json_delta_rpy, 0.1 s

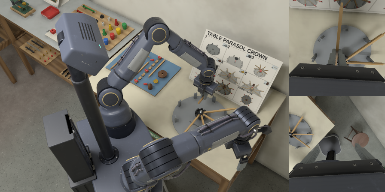R 404 -262 331, 0 0 -100, -15 -99 0, 110. L 515 157 101, 0 1 -100, 48 -88 -1, 7. Base. Camera 3 -648 1364, 15 59 -80, 94 -34 -8

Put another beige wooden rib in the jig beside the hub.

{"right": {"position": {"x": 0.2, "y": -0.3, "z": -0.2}}, "left": {"position": {"x": 2.1, "y": -6.1, "z": -7.6}, "rotation": {"roll": 0.1, "pitch": -0.1, "yaw": 0.2}, "grip": 0.00}}
